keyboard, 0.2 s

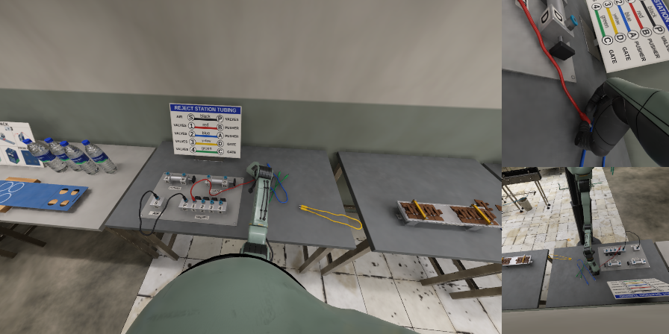R 43 796 631, 31 91 26, -59 -3 80, 11, tips 22 35 128, 24 77 131, 8 53 89, -14 49 79. Base. Head -15 48. Camera 799, 0 74 67, 100 0 0

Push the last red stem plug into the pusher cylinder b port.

> f2
